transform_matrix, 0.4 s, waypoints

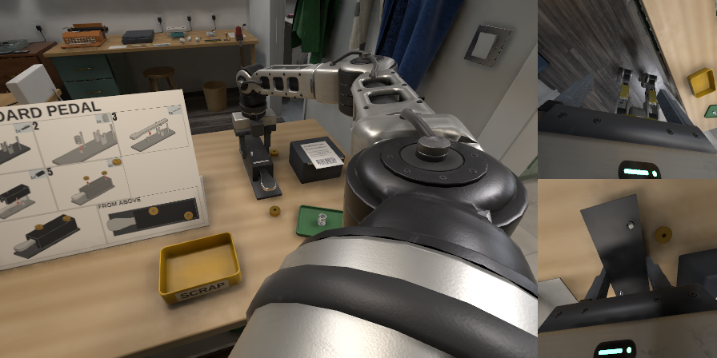R 412 -588 45, 0 0 -100, -71 -71 0, 58. L 367 168 315, 0 0 -100, 0 -100 0, 110. Base. Head -61 40. Camera 81 -74 452, 37 -67 -64, -87 -49 0
right matrix: 0.708 -0.706 0.000 0.412 -0.706 -0.708 0.000 -0.588 0.000 0.000 -1.000 0.045; gripper: 0.058
left matrix: 1.000 0.001 0.000 0.367 0.001 -1.000 0.000 0.168 0.000 0.000 -1.000 0.315; gripper: 0.110
base: 0.000 0.000 0.000
head: -1.064 0.697

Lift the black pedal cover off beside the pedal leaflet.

right matrix: 0.709 -0.706 0.001 0.414 -0.706 -0.709 0.000 -0.587 0.000 0.000 -1.000 0.103; gripper: 0.047
left matrix: 1.000 0.001 0.000 0.368 0.001 -1.000 0.000 0.168 0.000 0.000 -1.000 0.315
